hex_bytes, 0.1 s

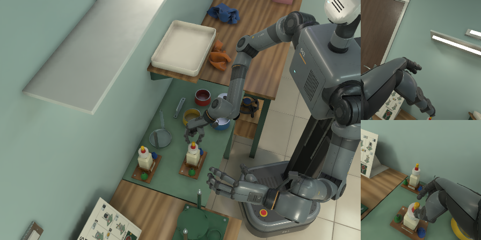R 21 1361 858, -8 92 -38, -96 3 27, 15, tips 16 25 123, 25 68 125, 6 46 80, -14 43 56. L 119 956 493, -48 31 82, 86 36 37, 96, tips 17 13 122, 29 -106 124, 6 -107 125, -18 -107 121. Base. Camera 1564, -2 81 58, 100 3 0

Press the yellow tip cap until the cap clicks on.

80F7FD7E47F776C7F4D908008008008008008008007FF80E800800800800800800800800800000800800800800800800800800800800800800800800800
